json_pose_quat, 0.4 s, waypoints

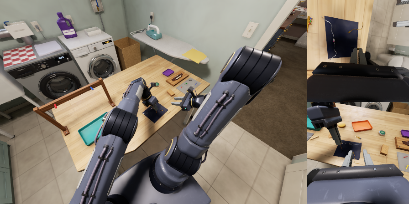R 335 -432 152, 79 27 -55, 39 -91 12, 32. L 390 -318 99, -30 -32 -90, -92 -16 36, 4. Camera 34 -47 716, 52 -37 -78, -58 -82 0
{"right": {"position": [0.335, -0.432, 0.152], "rotation": [0.043, -0.856, -0.206, -0.472], "gripper": 0.032}, "left": {"position": [0.390, -0.318, 0.099], "rotation": [0.223, 0.761, -0.609, -0.020], "gripper": 0.004}}

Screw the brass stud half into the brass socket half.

{"right": {"position": [0.380, -0.403, 0.090], "rotation": [0.119, -0.848, -0.314, -0.410]}, "left": {"position": [0.401, -0.311, 0.132], "rotation": [0.370, 0.649, -0.664, 0.029], "gripper": 0.000}}
